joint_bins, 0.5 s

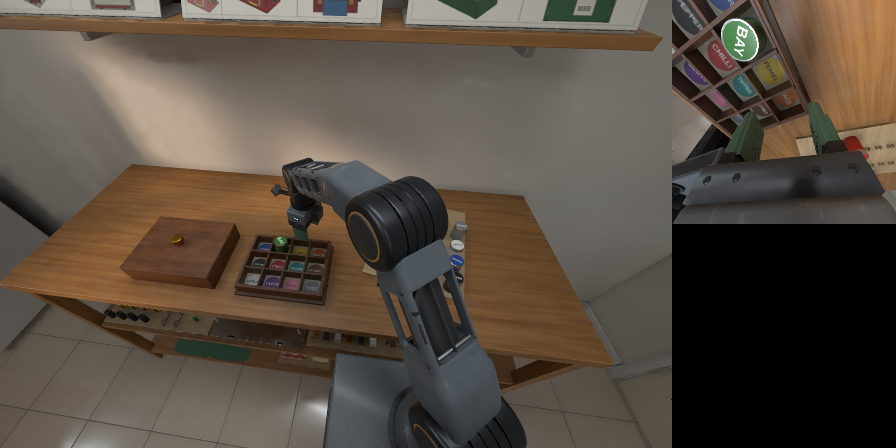R joints -37 37 82 1 60 -37, 482 320 1011, 0 1 -100, 96 -28 0, 57. Torso joints 543. Base. Camera 18 176 1569, 66 8 -75, 13 -99 0

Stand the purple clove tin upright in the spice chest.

156 107 163 128 114 171 156 128 128 128 128
